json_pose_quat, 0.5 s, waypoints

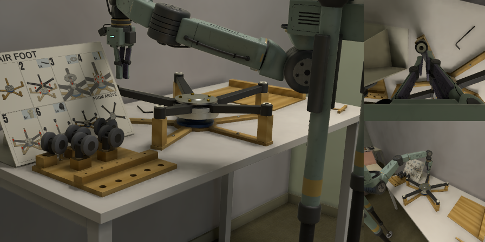R 851 35 160, 0 0 -100, 14 -99 0, 7. Base. Camera -487 1323 513, 62 -74 -26, -76 -65 3
{"arm": {"position": [0.851, 0.035, 0.160], "rotation": [0.002, -0.998, -0.069, 0.000], "gripper": 0.007}, "base": [0.000, 0.000, 0.000]}

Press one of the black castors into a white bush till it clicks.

{"arm": {"position": [0.692, 0.121, 0.186], "rotation": [-0.020, -0.948, -0.312, 0.058], "gripper": 0.056}}
